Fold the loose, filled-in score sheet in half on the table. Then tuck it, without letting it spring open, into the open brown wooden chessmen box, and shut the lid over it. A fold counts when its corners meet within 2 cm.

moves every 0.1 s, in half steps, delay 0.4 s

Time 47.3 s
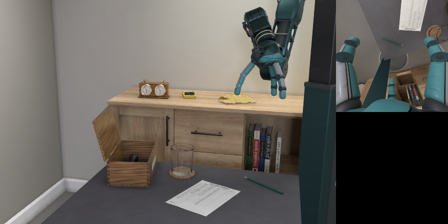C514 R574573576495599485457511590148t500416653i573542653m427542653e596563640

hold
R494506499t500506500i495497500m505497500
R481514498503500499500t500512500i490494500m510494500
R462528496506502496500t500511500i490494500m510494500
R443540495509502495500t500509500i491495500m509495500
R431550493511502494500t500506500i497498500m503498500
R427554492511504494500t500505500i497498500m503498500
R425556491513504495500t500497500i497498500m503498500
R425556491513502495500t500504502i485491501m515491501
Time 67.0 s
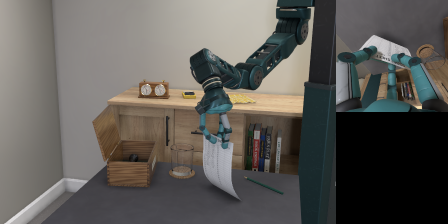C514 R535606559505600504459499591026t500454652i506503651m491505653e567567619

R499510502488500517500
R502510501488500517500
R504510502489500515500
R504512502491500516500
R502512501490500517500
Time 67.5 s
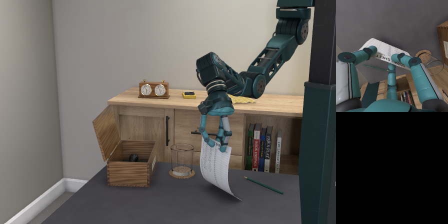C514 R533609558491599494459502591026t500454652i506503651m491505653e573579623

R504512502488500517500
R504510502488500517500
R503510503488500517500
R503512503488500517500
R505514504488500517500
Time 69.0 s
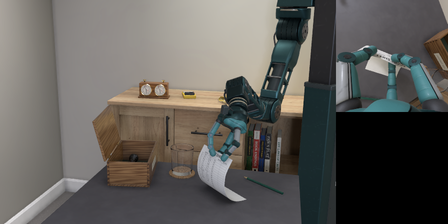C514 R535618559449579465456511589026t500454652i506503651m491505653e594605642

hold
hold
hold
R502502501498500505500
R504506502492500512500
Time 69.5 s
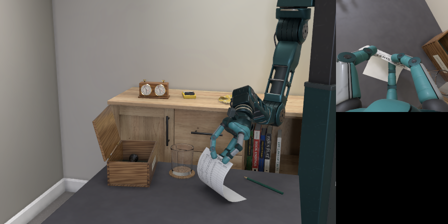C514 R536620560442571461455512588026t500454652i506503651m491505653e598608646

R505510504487500518500
R505510504482500525500
R506512505481500529500
R507514503481500529500
R507514503482500527500
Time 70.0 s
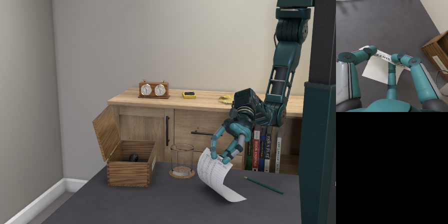C514 R536621560436564457454513588026t500454652i506503651m491505653e601610650

R506512505482500525500
R506512505486500522500
R505512502487500520500
R505510502488498517500
R503510503489500515500
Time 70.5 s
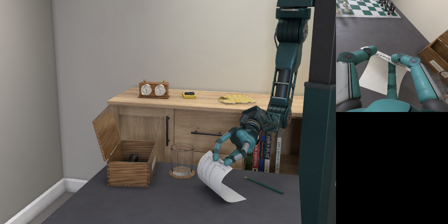C514 R537623561424538448450516585026t500454652i505503651m491505653e609615659

R503508503491500516500
R505510502492500514500
R505508502492500512500
R503508503492500512500
R504508502492500512500
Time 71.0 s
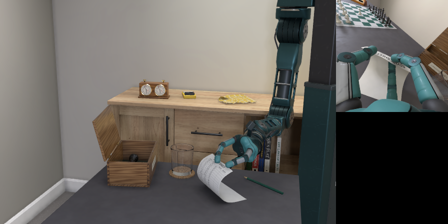C514 R538625561419522445448517584026t500454652i505503651m491505653e612616663

R505510504493500510500
R512514508493500510500
R518518513494500508500
R522524519
R524526519501500498500
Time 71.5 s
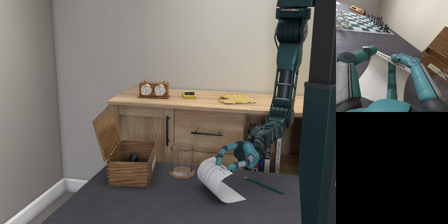C514 R539628562417510444446517583025t500454652i505503651m491505653e613616664

R522524519505500494500
R519520515509500491500
R517518512508500488500
R514514508507500490500
R506506505
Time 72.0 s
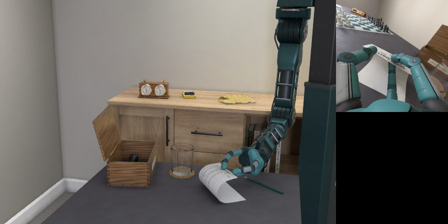C514 R545634566417506444446518582025t500454652i505503650m491505653e615616667

R501502503501500498500
hold
R500500500
hold
hold
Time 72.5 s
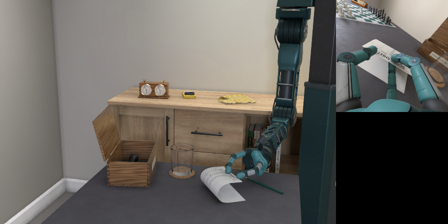C514 R548637569418515445447517583025t500454652i505503651m491505653e618617671

R502502501502500496500
R503504499501500492500
R504504500502502490500
R504504502502502490500
R504504502502502490500
R503504499504502491500
R503504499505502489500
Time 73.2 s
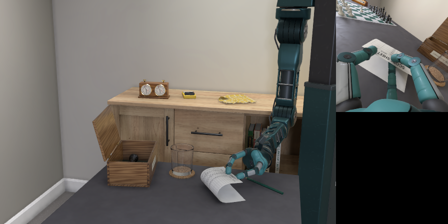C514 R548638568419518445448518583025t500454652i505503651m491505653e618617671

R503504499503502488500
R503504499502504490500
R503504499502506490500
R502504501504506491500
R502504501505506489500
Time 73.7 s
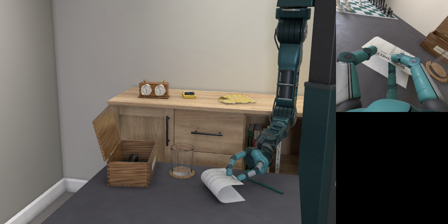C514 R549639569419527447451520585025t500454652i505503651m491505653e618617671

R503506499505506489500
R503506499506508487500
R501504498506510487500
R500504500506512485500
R501506498508512486500
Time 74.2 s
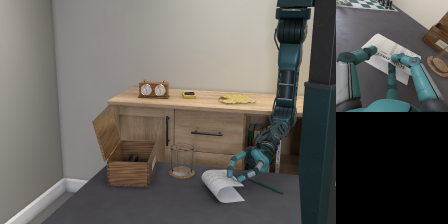C514 R550640569420536452457521588025t500454652i505503651m491505653e618617671

R500506500508512486500
R498506499507512484500
R499506497508512482500
R501506498510512483500
R499506497510510483500
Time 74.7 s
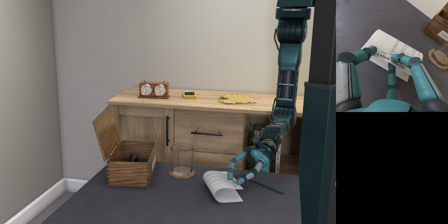C514 R550642569421548462467520592026t500454652i505503651m491505653e617617667

R498506499508508486500
R498504499507506490500
R500502500505504494500
hold
R500500500
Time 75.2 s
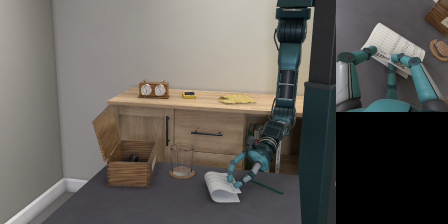C514 R550644568426562474480517597026t500454652i505503651m490506653e614616661

hold
R500500500498500499500
R498502499498500495500
R496502498496502489500
R495502498496504485500
R495502498495504482500
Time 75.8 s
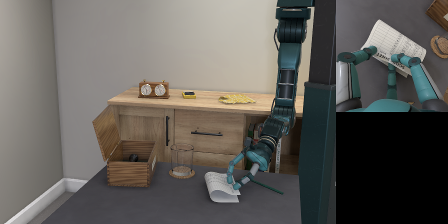C514 R550645568429567479484514598026t500454652i505503651m490506653e613615659

R493504497493504482500
R493504497493504482500
R494506499493504482500
R496508500495504482500
R496508498496504485500
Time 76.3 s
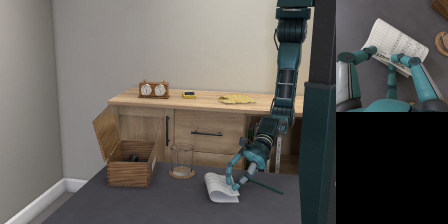C514 R549646568435573478488519597026t500454652i505503650m490506653e612615658

R496506498496504489500
R498502499496502494500
R500502500499500497500
hold
hold
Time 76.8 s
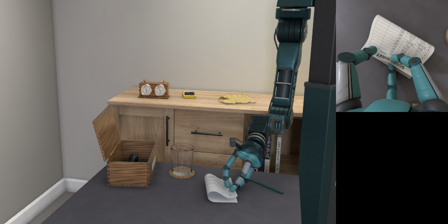C514 R548648567447581476495526596026t500454652i505503650m490506653e609614656

R500502500507500499500
R499502497512500497500
R498504495519500496500
R499504493525500494500m503498499
R499504493527502492500m504498499
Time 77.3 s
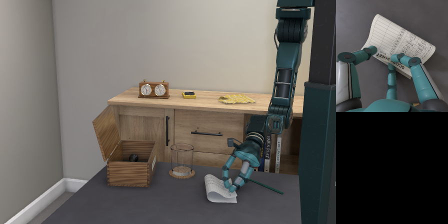C514 R548648567449582475497527596025t500454652i505503650m491505653e609614656

R499504493525502494500m503498499
R498504495522500495500
R498504495518498495500m505497498
R497504497514494498500m507496497
R495504498510490498500m508495496
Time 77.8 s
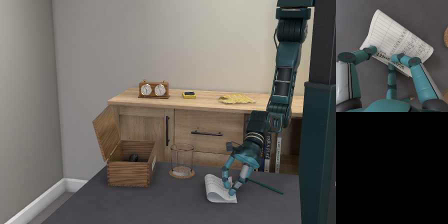C514 R548648566454588494499506600025t500454652i505503650m491505653e604609645

R491504500504482500500m510494496
R488504501500476500500m511494495
R488504501500474500500
R488504501500474500500m511493493
R487504501500474500500
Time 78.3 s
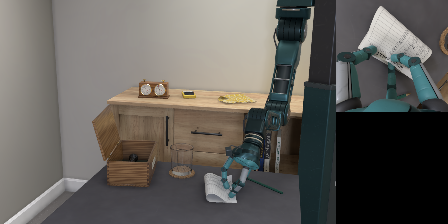C514 R547648566456590502493495600025t500454652i505503650m491505653e602607640

R487504499500474500500
R490504498500480500500
R494504499500486500500
R496504500500492500500
R496504500500496500500
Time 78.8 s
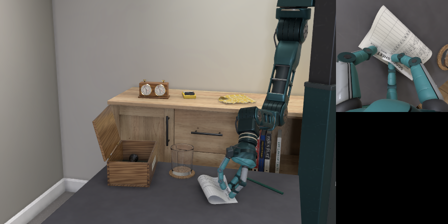C514 R544648565457590491470495595025t500454652i506503651m492505653e599607642

hold
R498504499
hold
R498504499505500502500
R498504499508500501500
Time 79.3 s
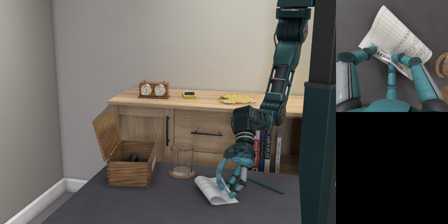C514 R543648565458590487461495592025t500454652i506503650m492505653e597607643

R500504500506500501500
R500504500504500502500m505497497
Rm502499499
Rt500500501
Ri507504501m502499499
R499506502i506503500
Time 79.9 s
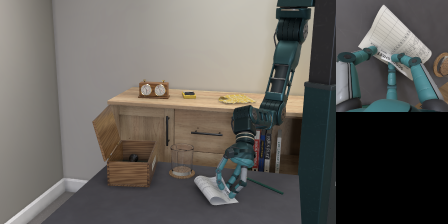C514 R543648565457590490461492592025t500454652i506503651m492505653e597606641

Ri509505502
Ri514508505
Rt500499500i514508505
Ri514508504
Rt500498499i514508503
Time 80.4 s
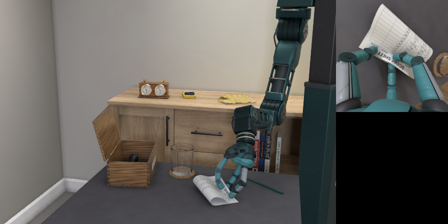C514 R543648565457589490461491592027t500455653i510506651m492504653e597606641

Ri514508502
Ri513507501
Ri511507500
Rt500499501i511506499
Rt500500502i510506499
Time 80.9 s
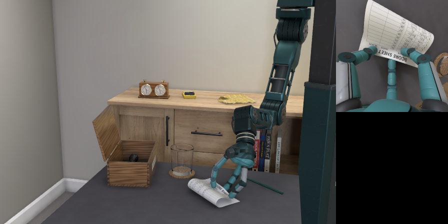C514 R543648565457590490461491592043t500454652i530518657m493504653e597606641

Rt500500503i510506498
Ri510506498
Ri510506498
Rt500498500i510506497
Rt500497498i508505497
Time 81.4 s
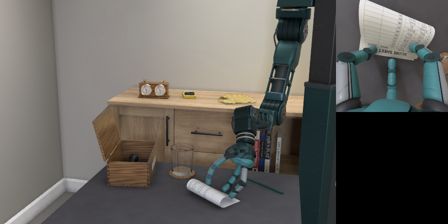C514 R543648565457589490461491592056t500454652i547527657m493504653e597606641

Rt500497497
Rt500496497
hold
Rt500498500
R500502500503500499500t500499503
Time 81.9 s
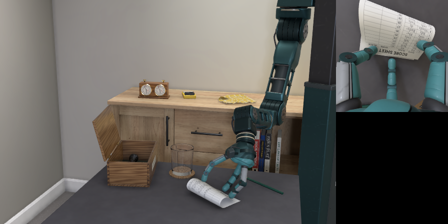C514 R543648565457590490461492592066t500454652i561535653m493504653e597606641

R501502498506500496500t500502504
R499500497511502494500t500506504
R498500495519502491500t500505504
R495502496525502487500
R493504497524498485500t500500499
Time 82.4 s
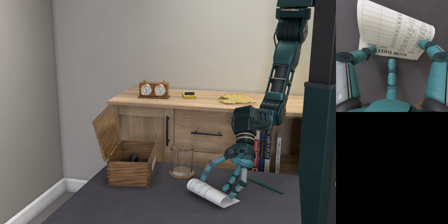C514 R543648565457590491461491592068t500453651i563536653m493504653e597606641

R489506500522494481500t500496496
R488508501516492479500t500493496
R488508501511494476500t500494496
R491508500507498475500t500492497
R494506499504500471500t500494499
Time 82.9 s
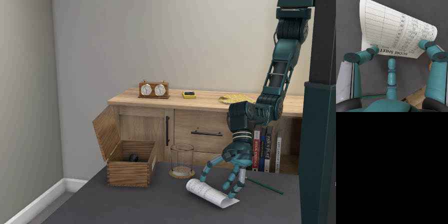C514 R542647563469595506458480589066t500456653i563536653m493504652e589596630

R494506499501502472500t500496502
R492506499501502474500t500499504
R493506501500500480500
R495506502499500487500
hold
